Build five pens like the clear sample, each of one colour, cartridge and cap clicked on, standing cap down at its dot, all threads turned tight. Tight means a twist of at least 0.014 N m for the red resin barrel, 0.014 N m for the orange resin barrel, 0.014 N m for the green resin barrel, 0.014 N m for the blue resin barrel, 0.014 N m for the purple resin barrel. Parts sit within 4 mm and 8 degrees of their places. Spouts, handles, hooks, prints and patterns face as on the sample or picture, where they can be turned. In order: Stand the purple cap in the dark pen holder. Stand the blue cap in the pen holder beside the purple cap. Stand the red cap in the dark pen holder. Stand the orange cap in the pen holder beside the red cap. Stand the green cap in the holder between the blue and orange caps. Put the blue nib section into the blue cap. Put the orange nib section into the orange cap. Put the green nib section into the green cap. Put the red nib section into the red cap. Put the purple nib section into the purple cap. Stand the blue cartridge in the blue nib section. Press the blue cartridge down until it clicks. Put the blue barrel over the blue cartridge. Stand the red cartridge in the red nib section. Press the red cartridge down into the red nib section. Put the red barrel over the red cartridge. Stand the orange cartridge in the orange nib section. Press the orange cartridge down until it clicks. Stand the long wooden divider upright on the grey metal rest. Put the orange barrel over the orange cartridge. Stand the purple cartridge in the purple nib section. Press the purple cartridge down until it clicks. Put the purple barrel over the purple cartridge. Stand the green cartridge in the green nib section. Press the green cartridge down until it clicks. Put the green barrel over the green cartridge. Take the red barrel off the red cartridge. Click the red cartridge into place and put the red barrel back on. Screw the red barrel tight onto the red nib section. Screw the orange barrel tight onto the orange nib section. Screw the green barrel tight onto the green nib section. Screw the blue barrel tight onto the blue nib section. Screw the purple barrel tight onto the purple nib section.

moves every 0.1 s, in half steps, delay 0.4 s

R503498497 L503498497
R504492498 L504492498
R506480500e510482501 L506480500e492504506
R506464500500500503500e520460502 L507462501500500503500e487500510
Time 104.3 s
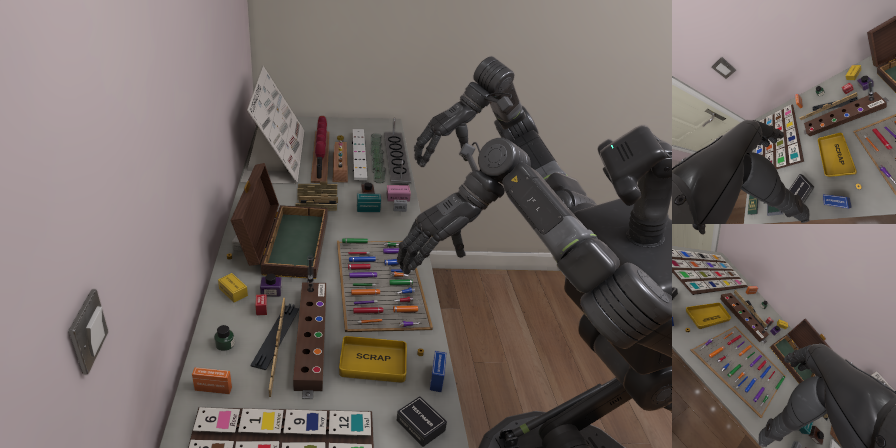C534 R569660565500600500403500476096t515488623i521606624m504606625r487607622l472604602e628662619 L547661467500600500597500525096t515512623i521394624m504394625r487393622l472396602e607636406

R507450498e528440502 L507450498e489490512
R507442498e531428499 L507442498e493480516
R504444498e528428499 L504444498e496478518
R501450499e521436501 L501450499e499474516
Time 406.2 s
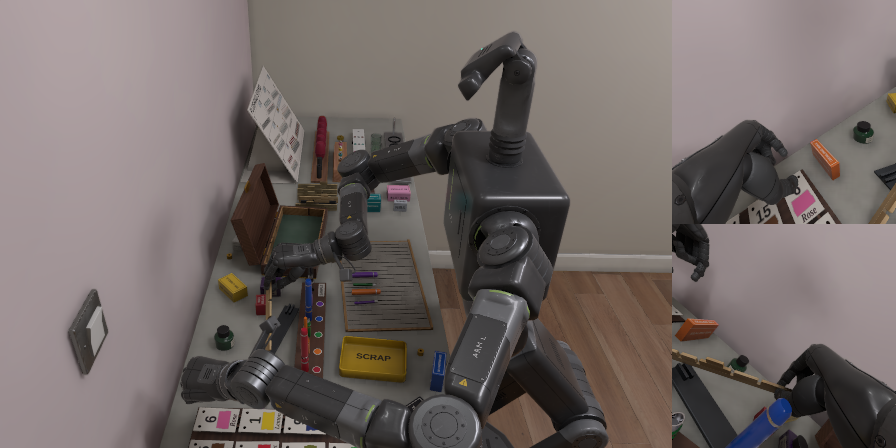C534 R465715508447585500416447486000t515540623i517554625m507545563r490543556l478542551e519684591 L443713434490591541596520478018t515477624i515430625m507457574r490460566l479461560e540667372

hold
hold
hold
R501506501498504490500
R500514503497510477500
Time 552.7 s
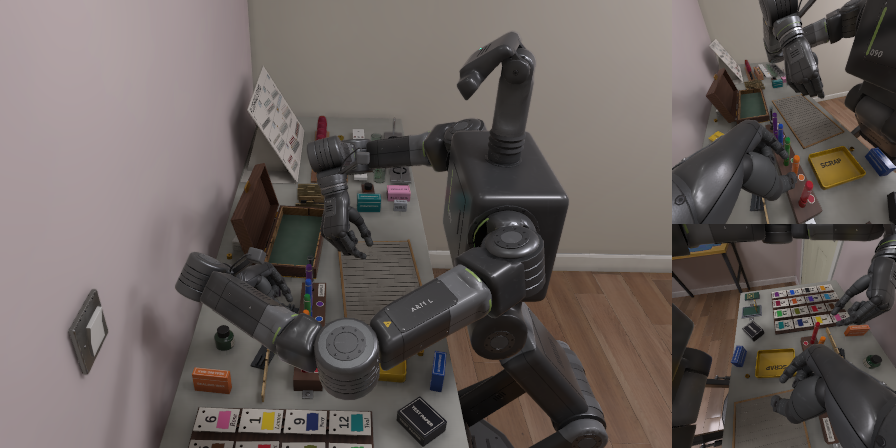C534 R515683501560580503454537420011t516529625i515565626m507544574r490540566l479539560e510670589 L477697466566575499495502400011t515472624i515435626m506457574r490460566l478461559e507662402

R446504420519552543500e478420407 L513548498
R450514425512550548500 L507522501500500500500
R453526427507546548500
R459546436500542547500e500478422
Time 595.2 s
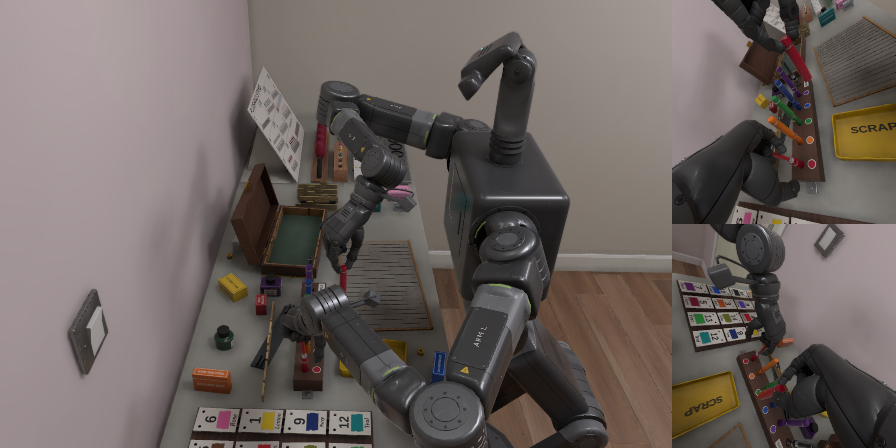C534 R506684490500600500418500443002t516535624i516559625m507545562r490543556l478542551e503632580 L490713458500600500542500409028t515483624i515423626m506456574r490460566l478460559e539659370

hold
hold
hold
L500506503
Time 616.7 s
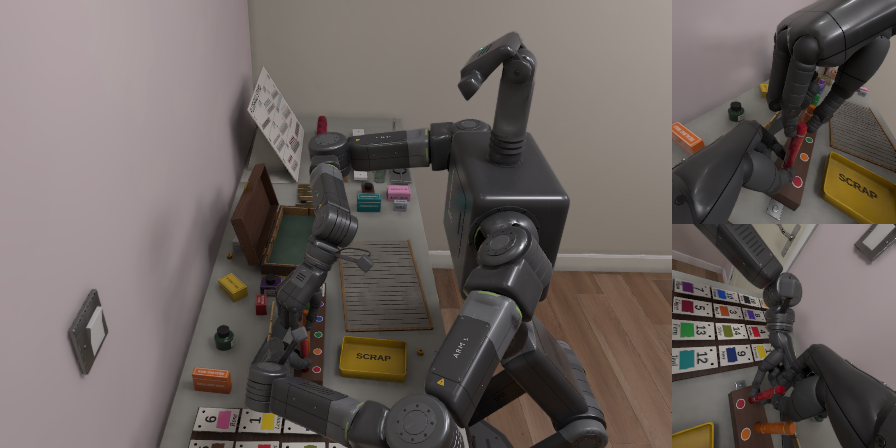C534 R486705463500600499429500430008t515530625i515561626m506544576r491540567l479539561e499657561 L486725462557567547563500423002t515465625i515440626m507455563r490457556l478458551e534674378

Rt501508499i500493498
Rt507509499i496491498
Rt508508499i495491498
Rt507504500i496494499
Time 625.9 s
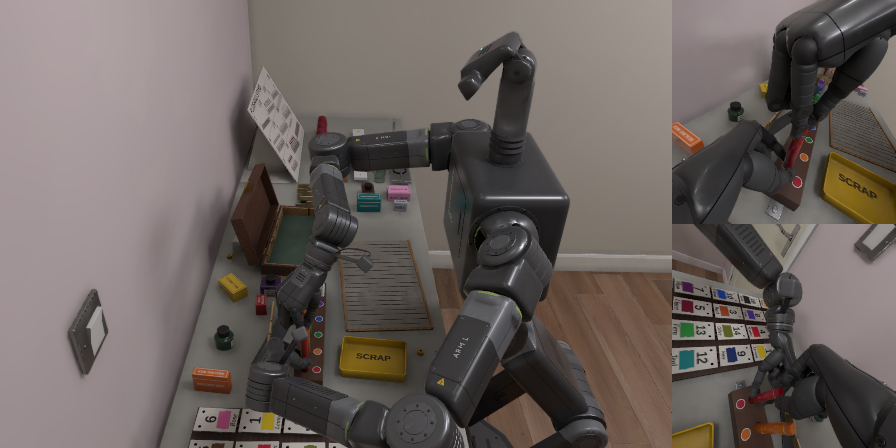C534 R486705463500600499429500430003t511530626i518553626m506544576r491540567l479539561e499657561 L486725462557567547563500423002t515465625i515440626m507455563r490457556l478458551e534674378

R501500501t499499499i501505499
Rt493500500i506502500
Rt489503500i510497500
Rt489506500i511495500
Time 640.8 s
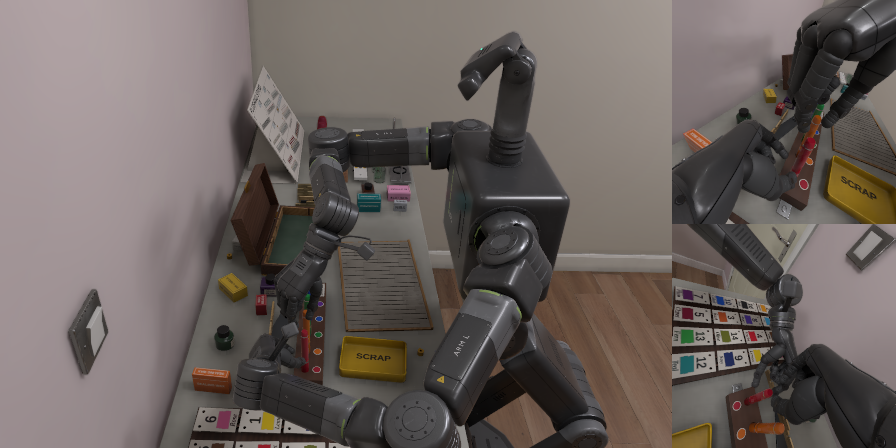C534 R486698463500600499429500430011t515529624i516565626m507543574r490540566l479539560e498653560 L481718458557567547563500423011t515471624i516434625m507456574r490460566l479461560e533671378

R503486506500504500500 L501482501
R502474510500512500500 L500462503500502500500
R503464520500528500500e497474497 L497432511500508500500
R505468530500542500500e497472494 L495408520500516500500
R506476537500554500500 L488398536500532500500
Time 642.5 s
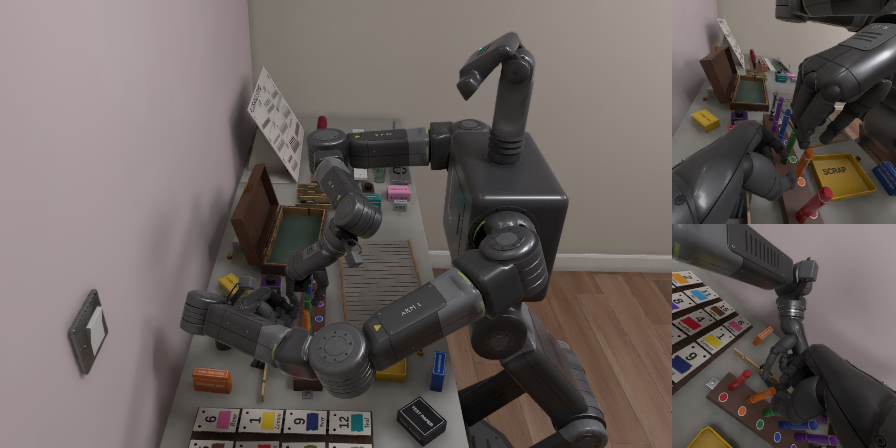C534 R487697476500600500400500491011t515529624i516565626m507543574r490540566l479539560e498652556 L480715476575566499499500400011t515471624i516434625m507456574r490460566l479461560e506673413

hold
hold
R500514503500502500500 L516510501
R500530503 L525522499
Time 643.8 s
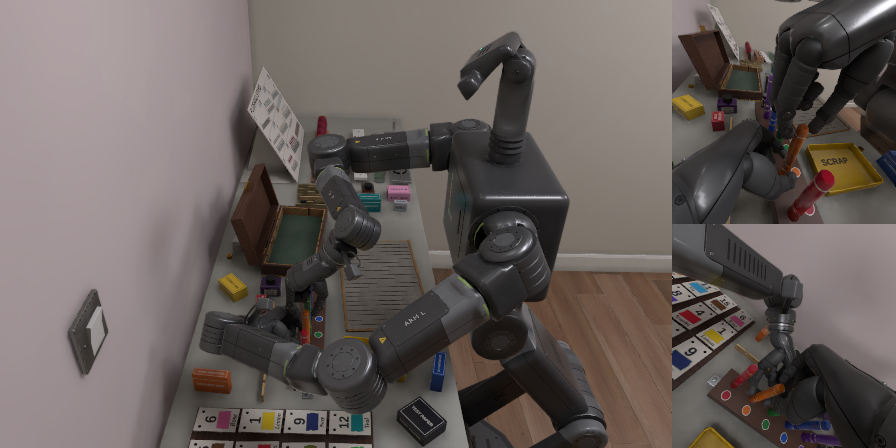C534 R487705476500600500400500492011t515529624i516565626m507543574r490540566l479539560e499656557 L486725476575567499499500400011t515471624i516434625m507456574r490460566l479461560e509678410

Rt500505500i501494500 Lt500496500
Rt500504500i501493500 Lt500496500i500503500
Rt500502499i501496498 Lt500501500i500503500
Rt501507498i501492497m500500498r500500498l500500498 Li500503500
Rt501509497i501492496m500500497r500500497 Li500504500
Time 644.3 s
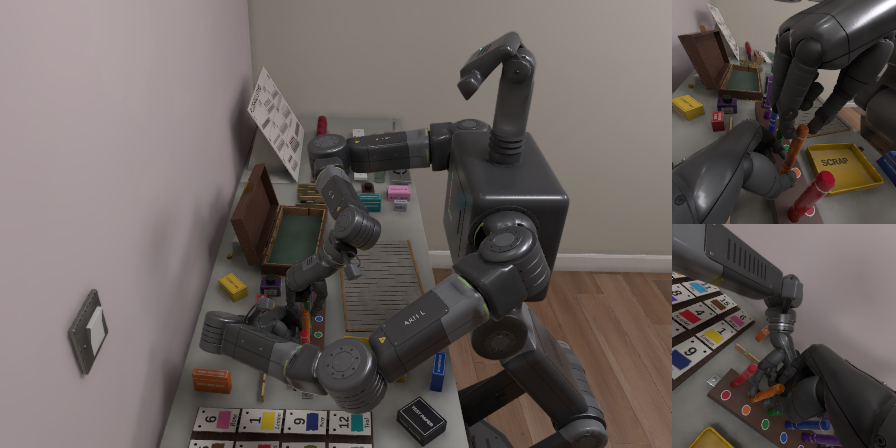C534 R487705476500600500400500492005t515532624i515560626m507543574r490540566l479539560e499656557 L486725476575567499499500400007t515468624i516437625m507456574r490460566l479461560e509678410

Rt501510497i501492497m500500497l501500497
Rm500500497r500500497 Li500504500
Ri501491498m500500497r500500497l501501497 Lt500495499i500502499
Rm500500497 Lt501491498i501506498m500500498r500499498l500500498
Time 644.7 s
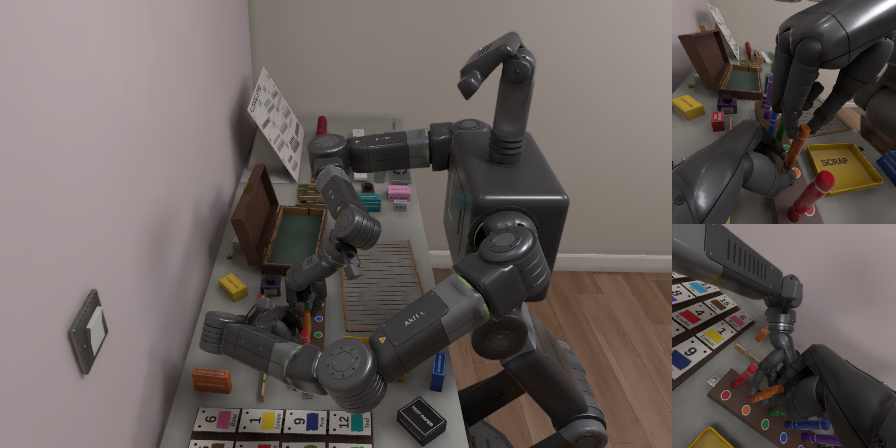C534 R487705476500600500400500492003t515533624i516558625m507543573r490540565l479539559e499656557 L486725476575567499499500400006t515469624i516439625m507456574r490460566l479461560e509678410

Rm500500497r500500497l500500498 Lt501487496i502509496m500500497r500500497l501500497
Ri502490497m500500497l500500498 Lt501489497
Rt501510497m500500497r500501497l500500498 Lt501489497i502510496m500500497r500500497l501499497
Ri502490496m500500497l500501498 Lm500500497r500500497
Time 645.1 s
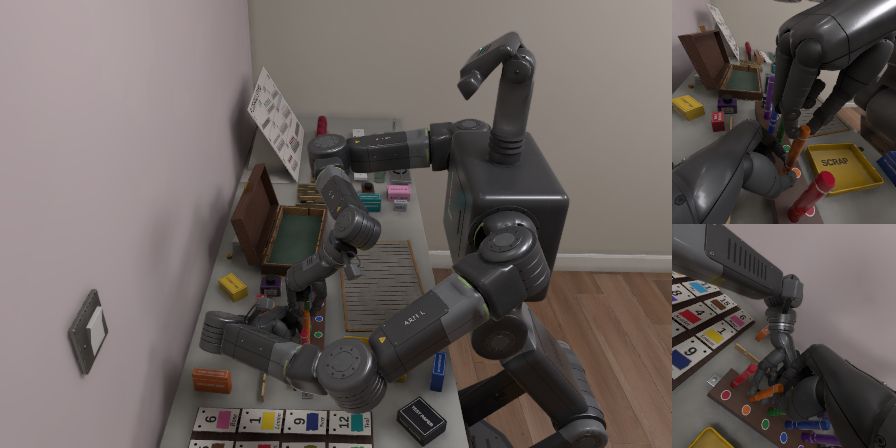C534 R487705476500600500400500492002t515534624i516558626m507543570r490540562l479540556e499656557 L486725476575567499499500400005t515469624i516441625m507456574r490460566l479461560e509678410

Rm500500497r500501498l500501498 Li501510497m500500497l500500498
Rm500501498r500501498 Lm500500497r499500497l500500498
Rt501508498i501492498
Rt500503499i500497499m500500501r500500501 Lm500500497r500499497l500499498
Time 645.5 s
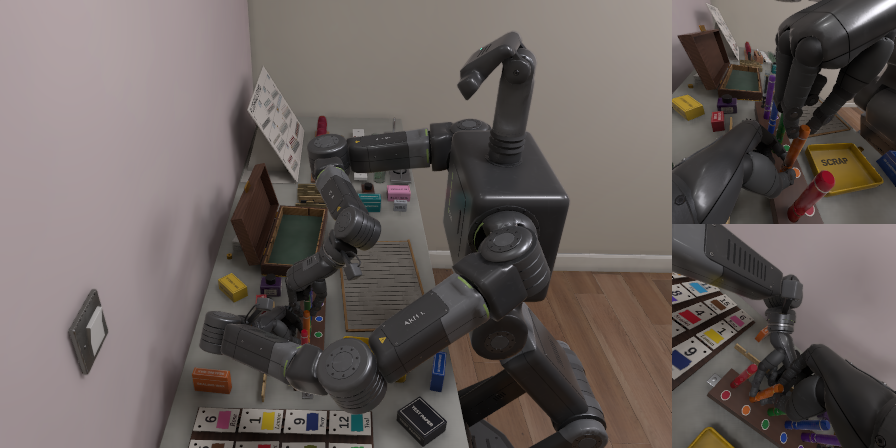C534 R487705476500600500400500492002t515534624i516558626m507544566r490541559l479540553e499656557 L486725476575567499499500400003t515467624i516442625m507456570r491460562l479460556e509678410

Rt500499500i500501500l500500501
Rt500498500i500501500 Lm500500497r500499498l500499498
Rt500498500i500502500
Rt500498500i500502500
Rt500497500i500503500 Lm500499498r500499499l500499499
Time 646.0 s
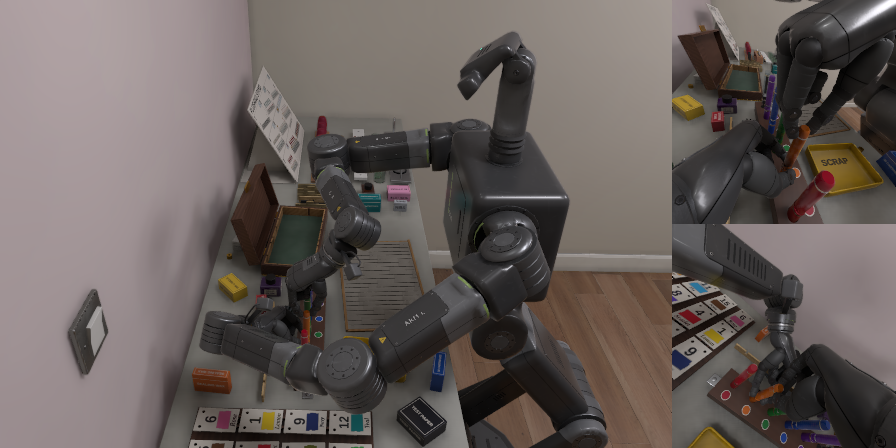C534 R487705476500600500400500492003t515533624i516559626m507544564r490541557l478541552e499656557 L486725476575567499499500400003t515467624i516442625m507456566r490459558l479460553e509678410

Rt500499500
Lt501492498i501509497
Ri499502500m500500502r500500502l500500502 Lt501495499i501505499m499500500r499499500
Rm500500504l501498505 Lt501496499i501504499m500501502r499499501l501501501
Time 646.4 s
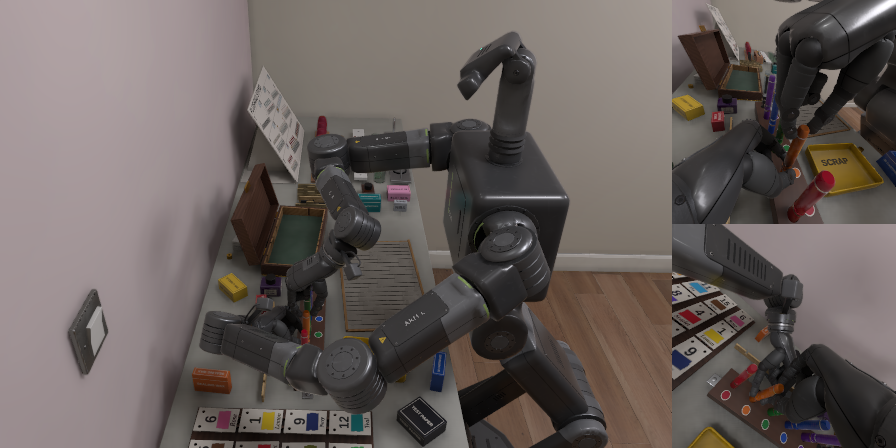C534 R487705476500600500400500492008t515530624i516562626m507544565r490541558l478541552e499656557 L486725476575567499499500400003t515467624i516442625m507456564r490459557l478459551e509678410

R501498499r500499506 Lm500501503r500500502l501501502
Rt500499500l500500503 Lm500501503
Rm499500502r500499505l500500502 Lr500501502
R503498500m499500502l500500502
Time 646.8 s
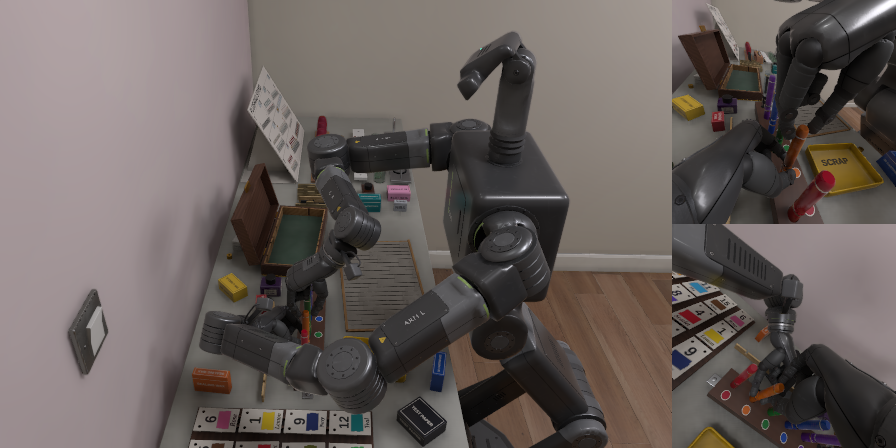C534 R487705476500600500400500492009t515530624i515564626m507544567r490541560l478541554e499656557 L486725476575567499499500400004t515467624i516441625m506455563r490458556l478458551e509678410

hold
Rm500500502
Rm500500502
Rt500504500i501493499m500500504
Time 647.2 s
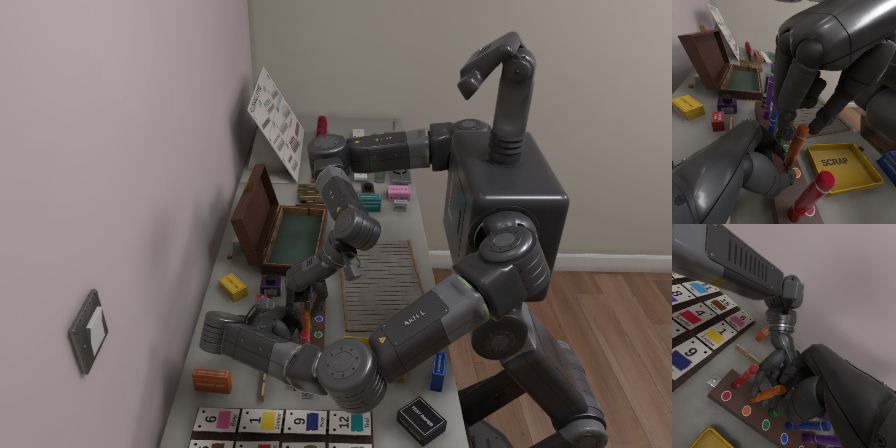C534 R487705476500600500400500492010t515529624i515565626m506544570r491540566l479539559e498656556 L486725476575567499499500400004t516467624i516441625m507456566r490459559l479459553e509678410

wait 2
Rt500501500i500498500
Rt500503499i500497499m500500499r500500499
Rm500500497r500500498l500500498
Rt500504499i500496499r500500497
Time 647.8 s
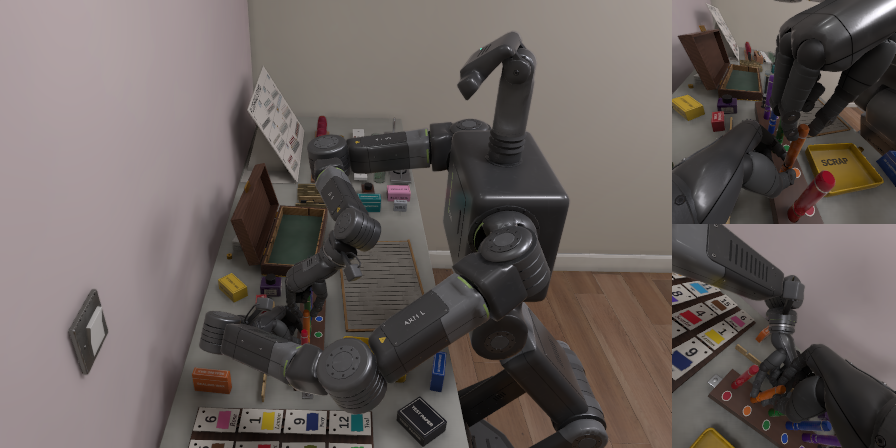C534 R487705476500600500400500492005t515532624i516559625m506543574r491540566l479539559e499656556 L486725476575567499499500400004t516467624i516441625m506456566r490459559l479459553e509678410

Rt500504499m500500497l500500497
Rm500500497r500500498
Rm500500497r499501498l501501498
hold
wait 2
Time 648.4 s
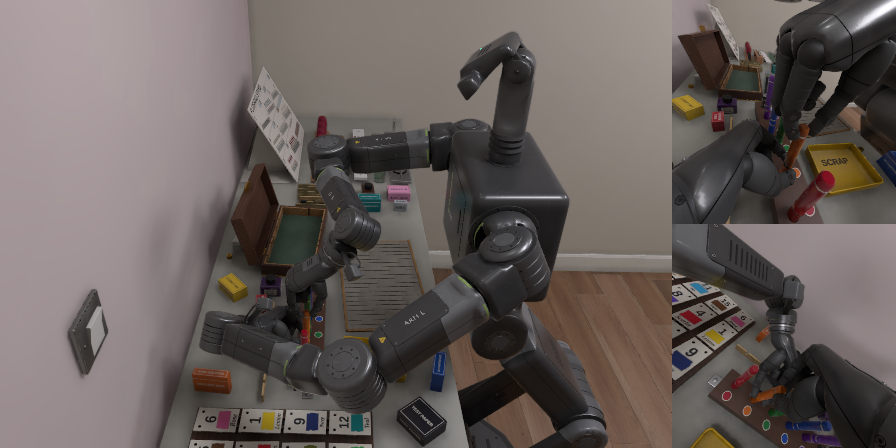C534 R487705476500600500400500492004t515532624i516558625m506544570r491540563l478539556e499656556 L486725476575567499499500400004t516467624i516441625m506456566r490459559l479459553e509678410

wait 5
Rt501505499i501496499m500500499r500501499l500500499
hold
hold
Rt500503499i500497499m500500502r500499502l500500501
Rt500495500i500504500m500500503r500499503l500500502
Rt498495500i501505500m500500504r500499504l501500503
Rt494497500i505503500m500500503l501500503
Rt490501500i509499500m500500503r500500502
Rt488505500i511495500r500500502l500500502
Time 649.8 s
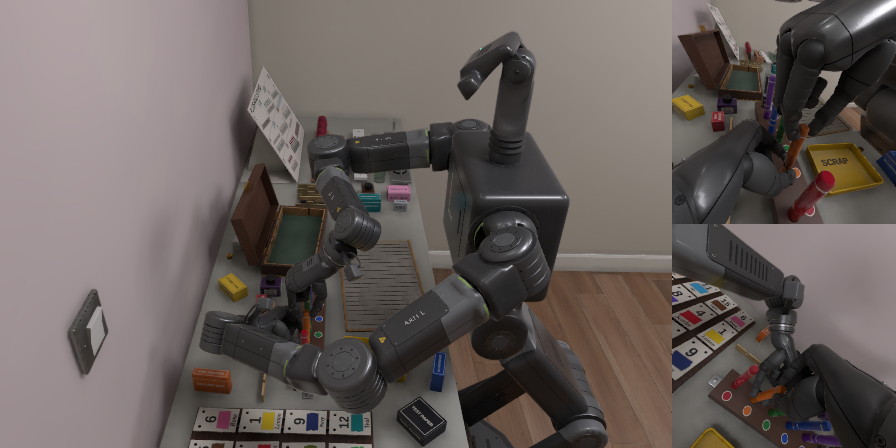C534 R487705476500600500400500492005t515532624i516559625m506544570r490541562l478540555e498656556 L486725476575567499499500400004t516467624i516441625m506456566r490459559l479459553e509678410

Rt492507500i508494500
Rt499508500i502493499m500501501
Rt505509499i496491498r500500501l500500501
Rt507509499i494491498m500501501
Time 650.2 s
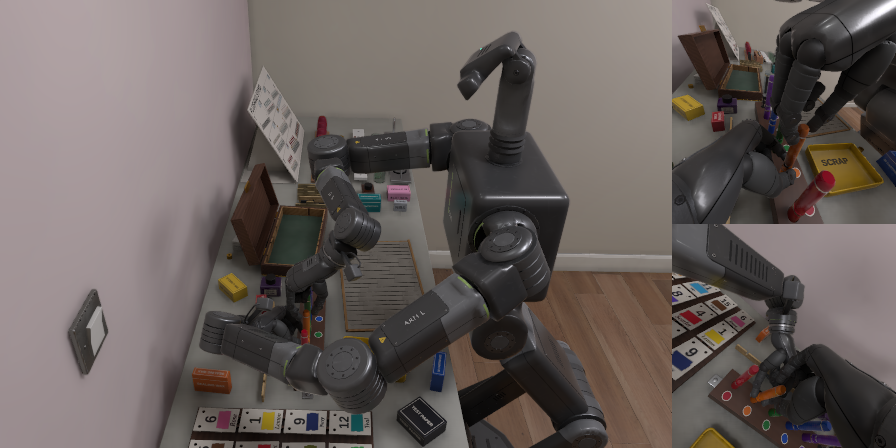C534 R487705476500600500400500492007t506530624i525560626m506544573r490540565l479540558e498656556 L486725476575567499499500400004t516467624i516441625m506456566r490459559l479459553e509678410

Rt507504500i496494499m500500501
Rt507503500i497496499r500500501
Rt507503499i497496498
Rt507504498i496496497m500500501
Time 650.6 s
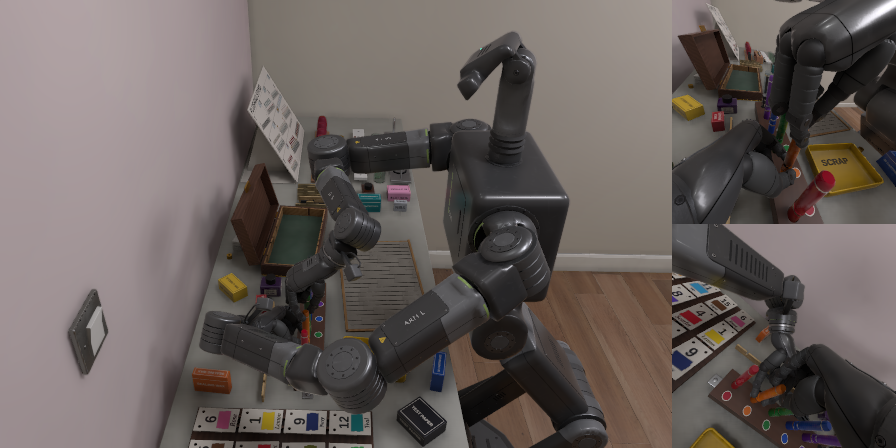C534 R487705476500600500400500492000t505538624i525553625m506545574r490540567l478540560e499656556 L486725476575567499499500400004t516467624i516441625m506456566r490459559l479459553e509678410

Rt508505498i496496497l501500501
Rt508506498i496495498
Rt508506498i496494498
Rt507507498
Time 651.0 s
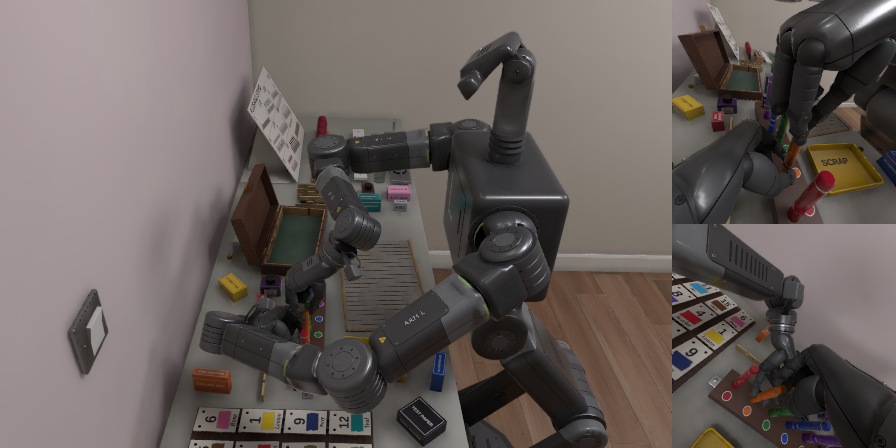C534 R487705476500600500400500492000t508535624i523555625m506544575r490540568l478540560e498656556 L486725476575567499499500400004t516467624i516441625m506456566r490459559l479459553e509678410

Rt506508497
Rt502499500i499502500
Rt501496500i499505500
Rt500495500
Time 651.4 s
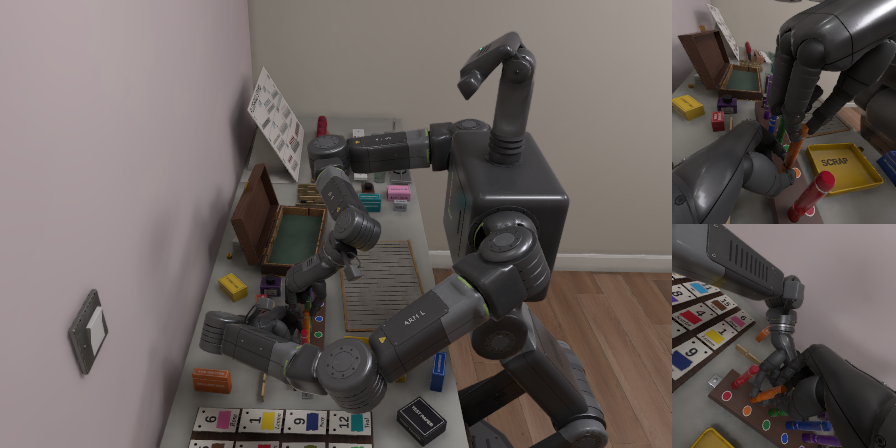C534 R487705476500600500400500492003t514533624i517558626m506545576r490540568l479540561e498656556 L486725476575567499499500400004t516467624i516441625m506456566r490459559l479459553e509678410

Rt496496500i502503500
Rt491500500i508500500
Rt487504500i511496500
Rt489507500i511494500
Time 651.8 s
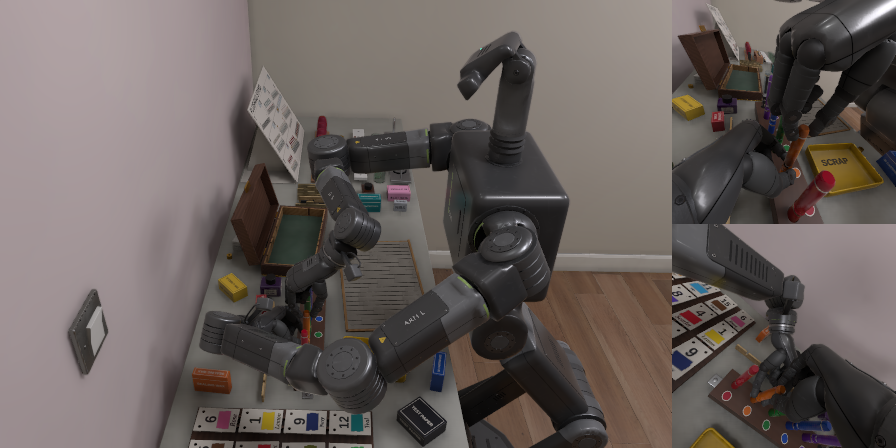C534 R487705476500600500400500492008t516530624i516561626m506545576r490540568l479540561e498656556 L486725476575567499499500400004t516467624i516441625m506456566r490459559l479459553e509678410

Rt495507499i505493499
Rt502508499i498492498
Rt507509499i495491498
Rt508506500i495493499
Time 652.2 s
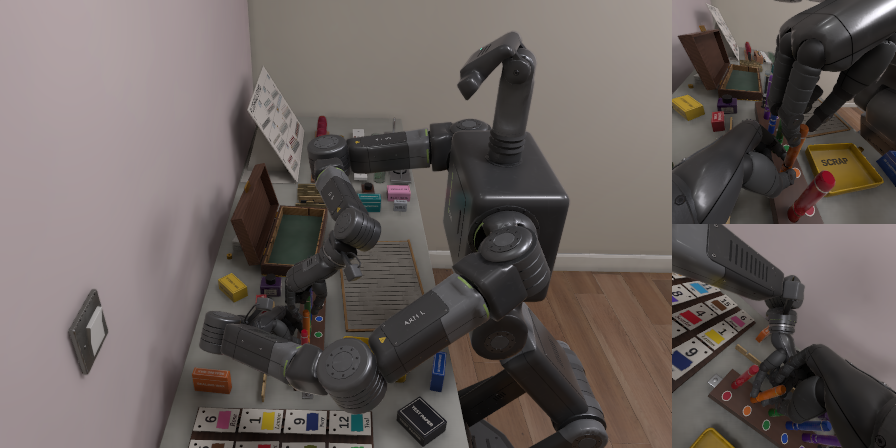C534 R487705476500600500400500492006t504531625i527559626m506545576r490540568l479540561e499656556 L486725476575567499499500400004t516467624i516441625m506456566r490459559l479459553e509678410

Ri497496499
Rt507503499i497496498
Rt507504499i496496498
Rt508504498i496496497
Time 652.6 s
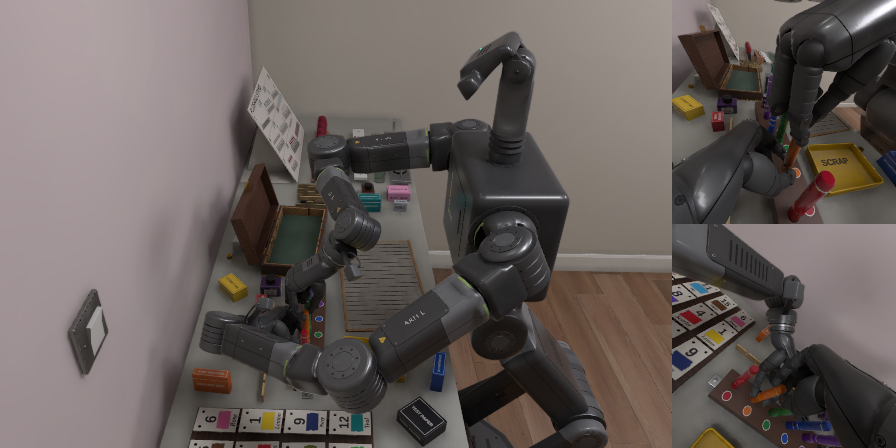C534 R487705476500600500400500492000t506538624i525553625m506545576r490540568l479540561e498656556 L486725476575567499499500400004t516467624i516441625m506456566r490459559l479459553e509678410

Rt508505498i495496497
Rt509506498
Rt508507498i497494498
Rt507507498 Lt500497499i500506498m500500501l500500501
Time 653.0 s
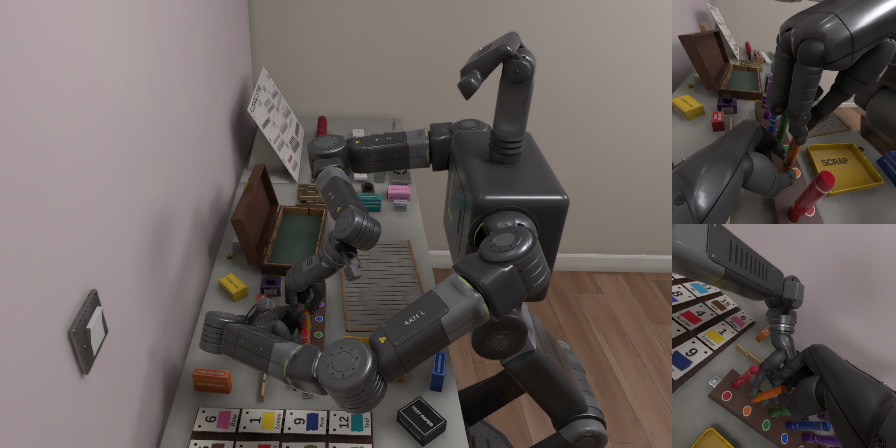C534 R487705476500600500400500492000t508535624i522555626m506545576r490540568l479540561e498656556 L486725476575567499499500400004t516467624i516441625m506456566r490459559l479459553e509678410

Rt502498500i498501501
Rt500495500i498504500
Rt500493500i499505500
R503500503t498495500i501504500
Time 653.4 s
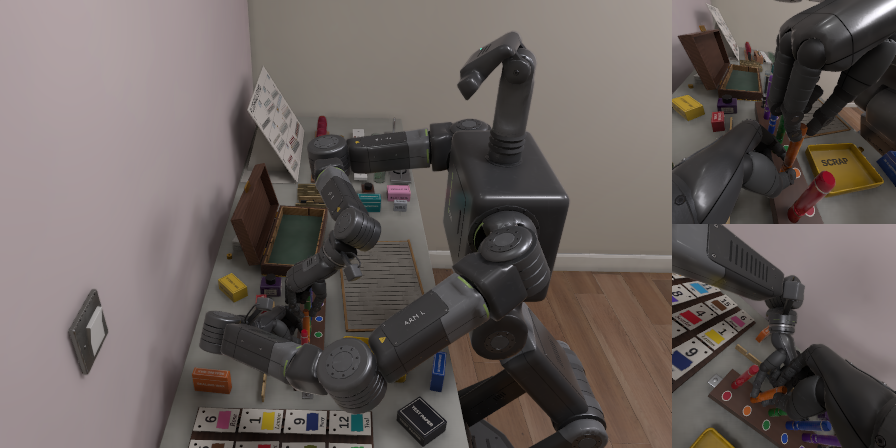C534 R487705476500600500400500492002t516534624i517557625m506545576r490540568l479540561e498656556 L486725476575567499499500400004t516467624i516441625m506456566r490459559l479459553e509678410

Rt493498500i506502500
Rt488503500i510498500
Rt487506500i511495500
Rt492507500i507493500
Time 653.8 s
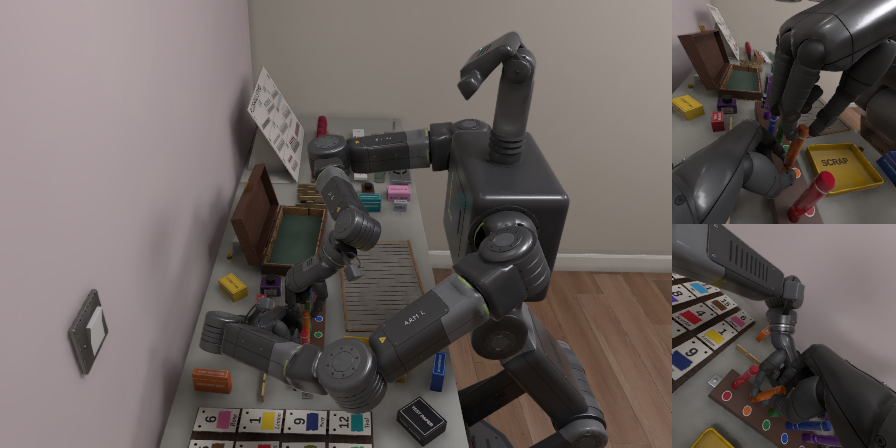C534 R487705476500600500400500492010t516528624i516562626m506545576r490540568l479540561e499656556 L486725476575567499499500400004t515468624i516441625m507456566r490459559l478459554e509678410

Rt500508500i501492499
Rt506509499i496491498
Rt508509499i495491497
Rt507504499i496495498
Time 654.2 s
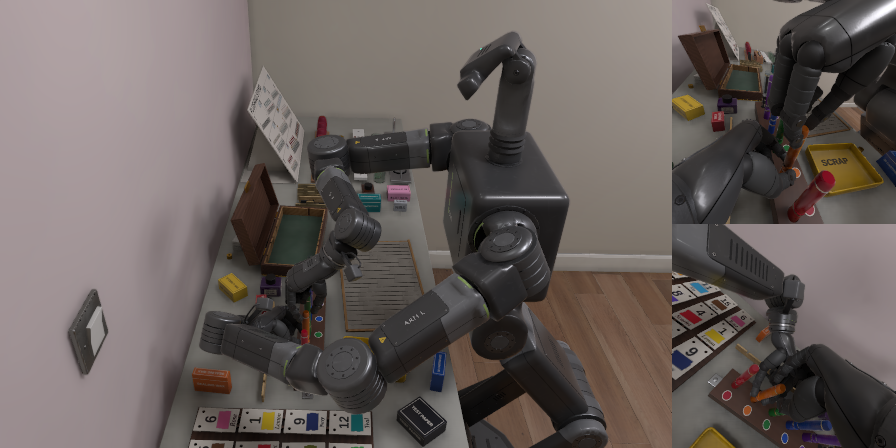C534 R487705476500600500400500492004t503532624i528558626m506545576r490540568l479540561e499656556 L486725476575567499499500400004t515468624i516442625m507456566r490459559l478459554e509678410

hold
Rt507503499i496496498
Rt507504499
Rt508505498i496495497
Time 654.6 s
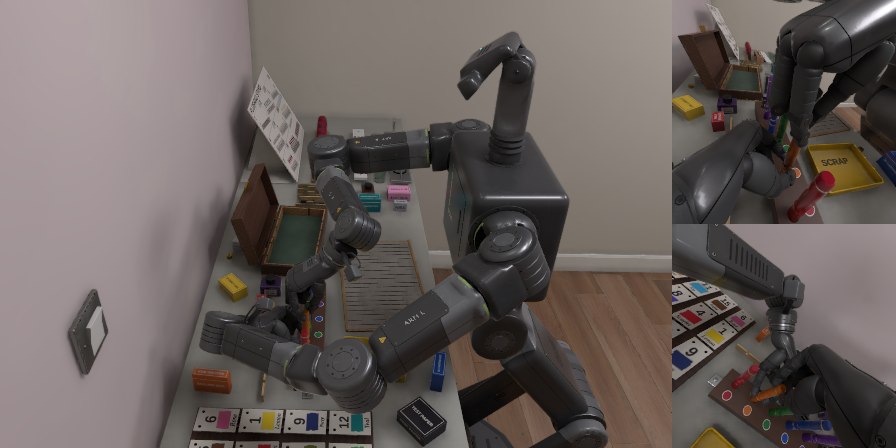C534 R487705476500600500400500492000t506538624i525553625m506545576r490540568l479540561e499656556 L486725476575567499499500400004t515468624i516441625m507456566r490459559l478459554e509678410

Rt508506497i496494497
Rt508507497i496494497
Ri497493498
Rt506508498
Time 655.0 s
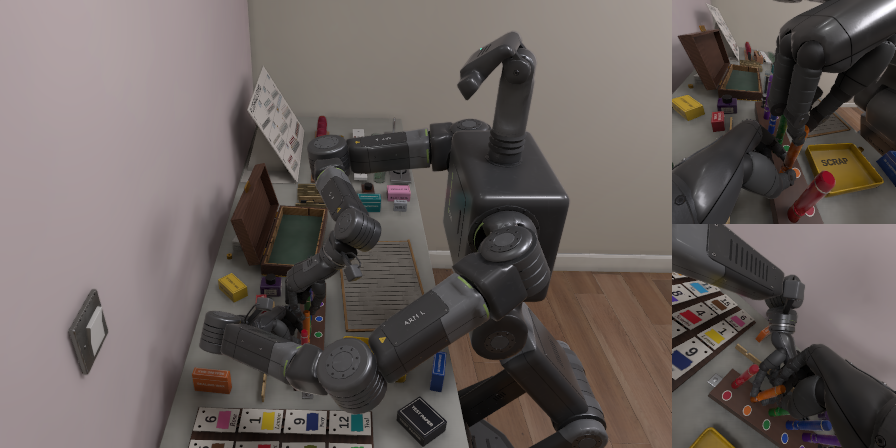C534 R487705476500600500400500492001t509534625i522556626m506545576r490540568l479540561e499656556 L486725476575567499499500400004t515468624i516441625m507456566r490459559l478459554e509678410

Rt502498500i498502500
Rt501495500i499505500
Rt499495500
Rt495497500i504503500
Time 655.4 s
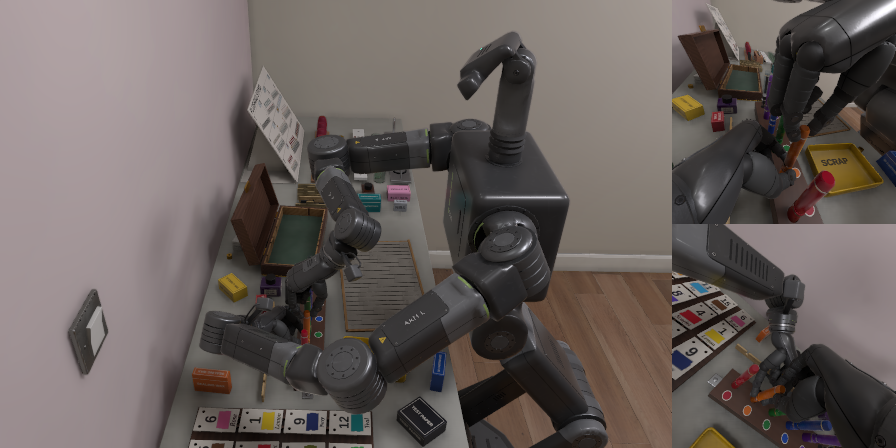C534 R487705476500600500400500492004t515533624i516558626m506545576r490540568l479540561e499656556 L486725476575567499499500400004t515468624i516441625m507456566r490459559l478459554e509678410

Rt490501500i509499500
Rt487505500i512495500
Rt490507500i509493500
Rt496508500i503493499
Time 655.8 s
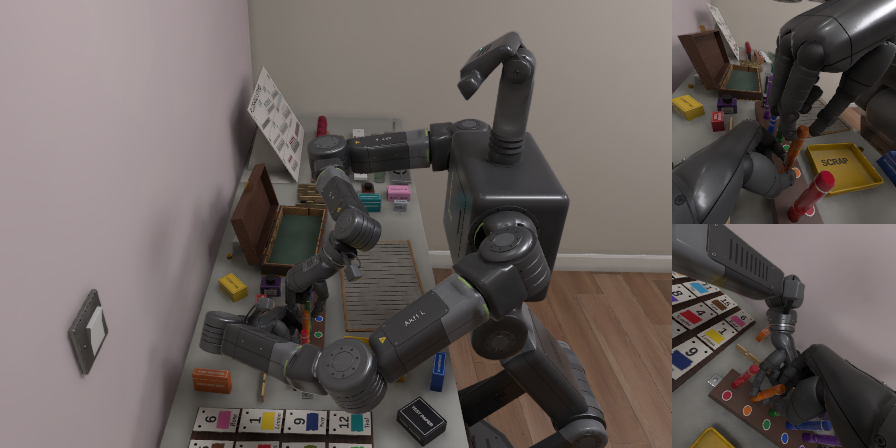C534 R487705476500600500400500492011t515528624i516563626m506545576r490540568l479540561e499656556 L486725476575567499499500400004t515468624i516442625m507456566r490459559l478459554e509678410

Rt503509499i497492498
Rt507509499i495491497
Rt508505499i496494498
hold
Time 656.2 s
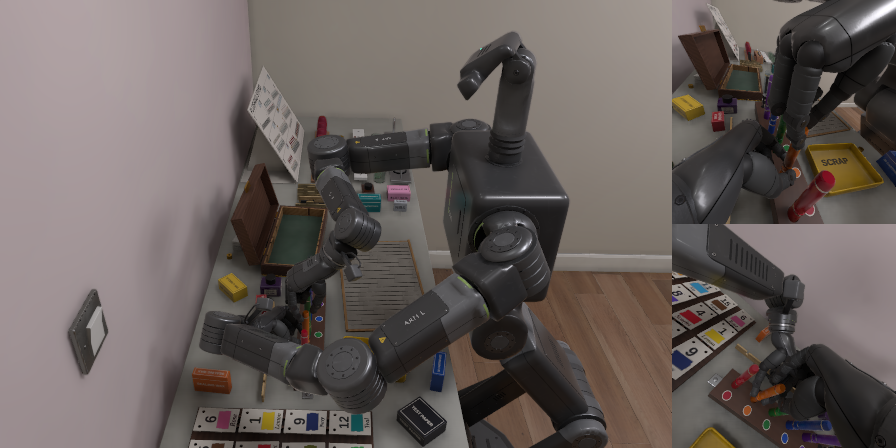C534 R487705476500600500400500492002t503534624i528556626m506545576r490540568l479540561e499656556 L486725476575567499499500400004t515468624i516442625m507456566r490459559l478459554e509678410

Rt507503499i497496498
Rt507504499i496496498
Rt507504499i495495498
Rt508505498i495495497
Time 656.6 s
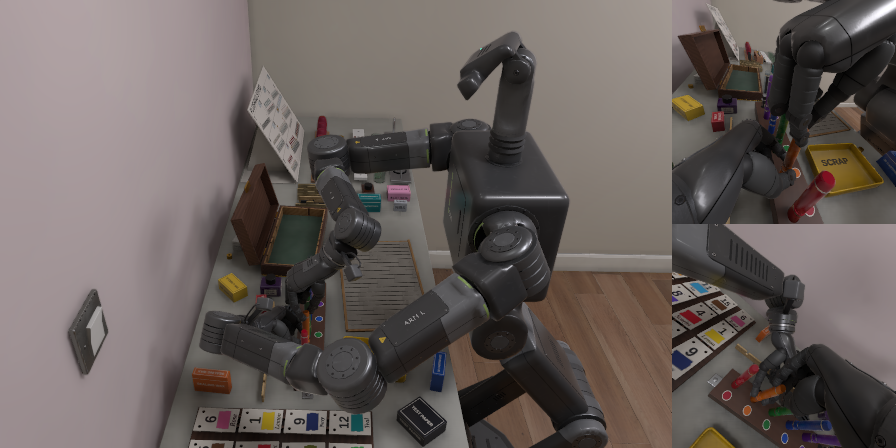C534 R487705476500600500400500492000t506537624i525554625m506545576r490540568l479540561e499656556 L486725476575567499499500400004t515468624i516442625m507456566r490459559l478459554e509678410

Rt508506498i496494498
Rt508507497i497493497
Ri498493498
Rt502499500i498501500
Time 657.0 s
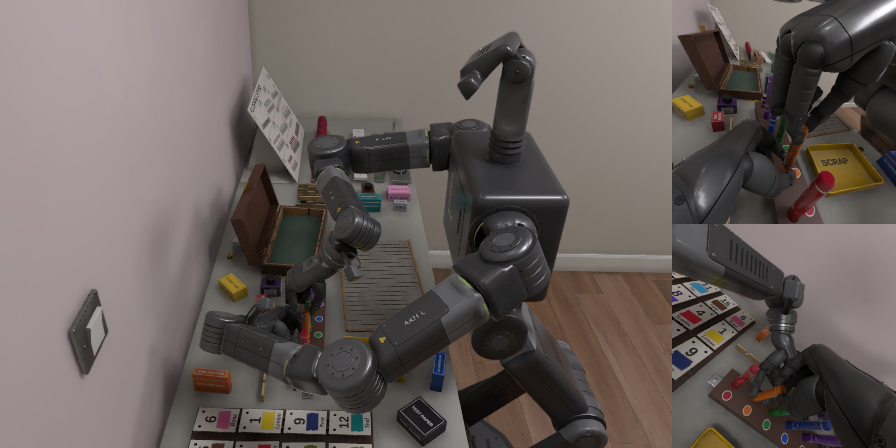C534 R487705476500600500400500492002t510534624i520557626m506545576r490540568l479540561e499656556 L486725476575567499499500400004t515468624i516441625m507456566r490459559l478459554e509678410

Rt500496500i499504500
Rt500495500i500505500
Rt497496500i502503500
Rt492499500i507501500
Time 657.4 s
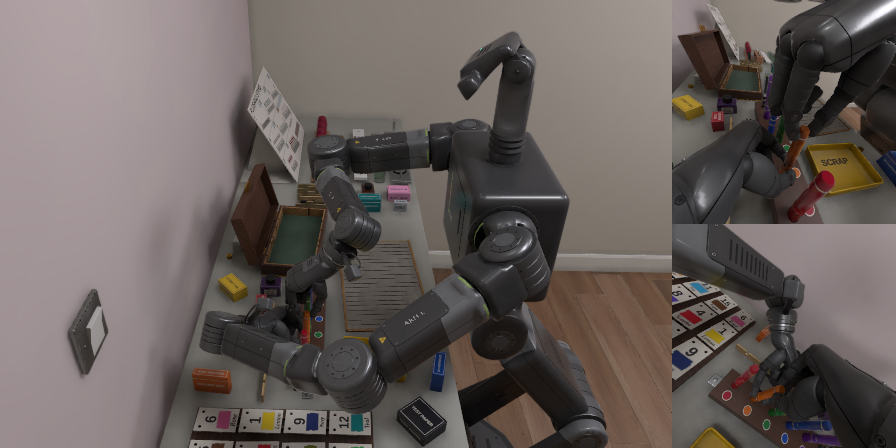C534 R487705476500600500400500492004t517533624i516558626m506545576r490540568l479540561e499656556 L486725476575567499499500400004t515468624i516442625m507456566r490459559l478459554e509678410

Rt488503500i511496500
Rt488506500i511494500
Rt494507500i506493499
Rt501508500i500492499
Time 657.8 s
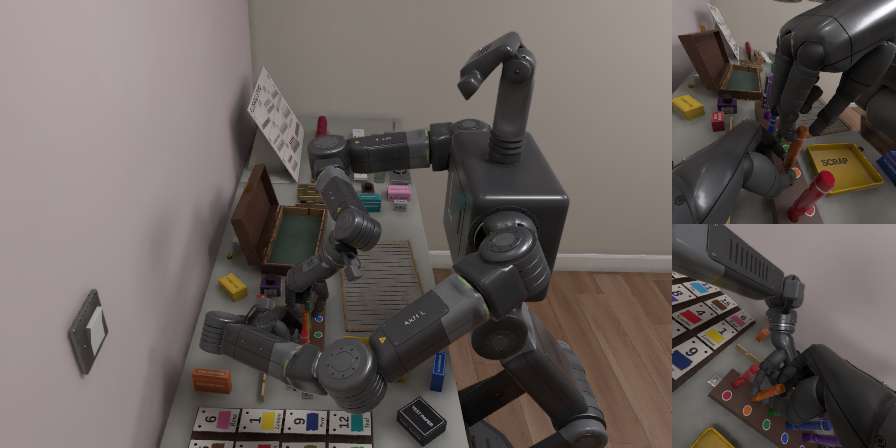C534 R487705476500600500400500492011t513528624i518563626m506545576r490540568l479540561e499656556 L486725476575567499499500400004t515468624i516442625m507456566r490459559l478459554e509678410

Rt506509499i495491498
Rt507508499i495491498
Rt507504499i496495498
hold
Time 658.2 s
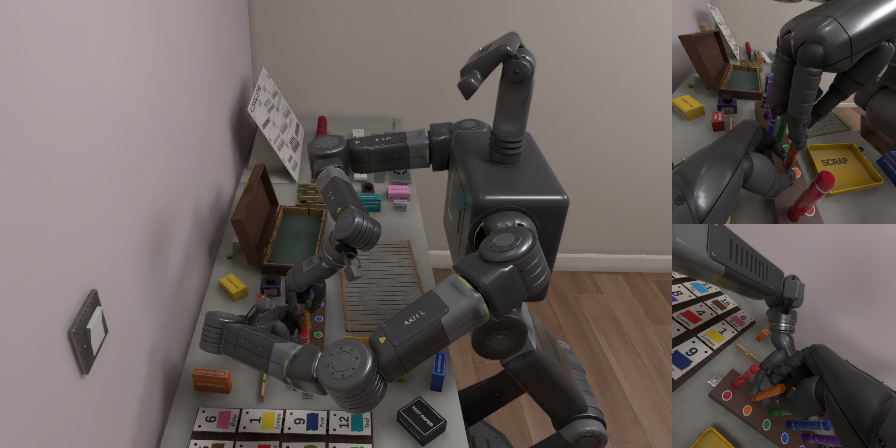C534 R487705476500600500400500492000t503535624i528555625m506545576r490540568l479540561e499656556 L486725476575567499499500400004t515468624i516442625m507456566r490459559l478459554e509678410

Rt507503499i496496498
Rt508504499i496496498
Rt508505498i495496497
Rt509506498i496495497
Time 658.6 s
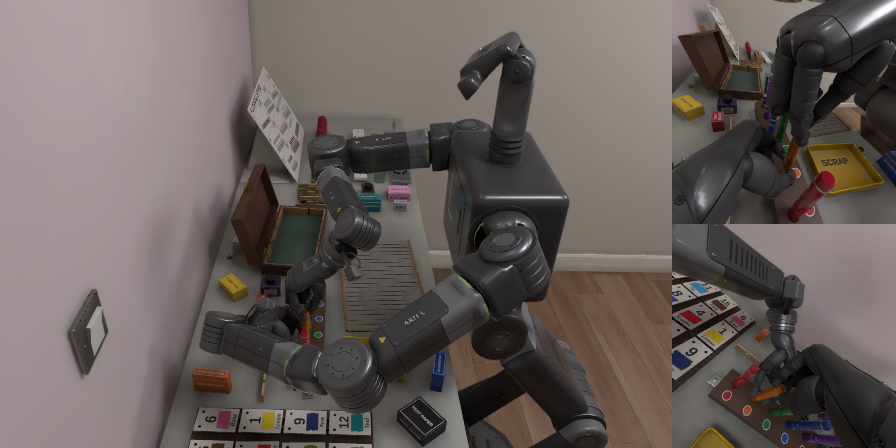C534 R487705476500600500400500492000t506537624i525553625m506545576r490540568l479540561e499656556 L486725476575567499499500400004t515468624i516442625m507456566r490459559l478459554e509678410

Ri496494497
Rt506507498
hold
Rt502497499i499502500
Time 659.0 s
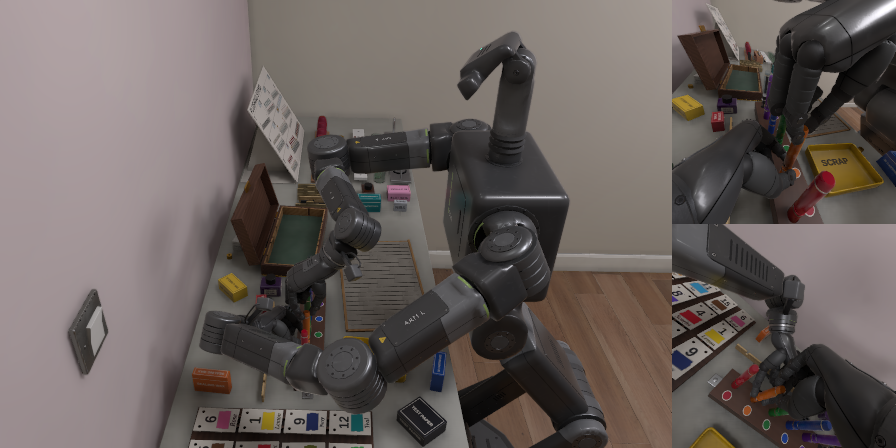C534 R487705476500600500400500492002t512534624i520557625m506545576r490540568l479540561e499656556 L486725476575567499499500400004t515468624i516442625m507456566r490459559l478459554e509678410

Rt501494499i499505500
R501500501t499495500i500505500
Rt494497500i505502500
Rt489502500i510498500
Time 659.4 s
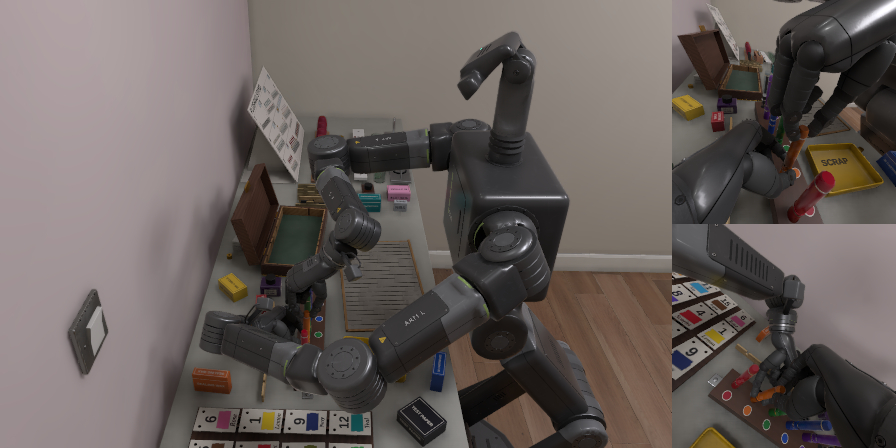C534 R487705476500600500400500492004t516533624i516558625m506545576r490540568l479540561e499656556 L486725476575567499499500400004t515468624i516442625m507456566r490459559l478459554e509678410

Rt487506500i512495500
Rt491507500i508494500
Rt498508500i502493499
Rt504509499i496491498
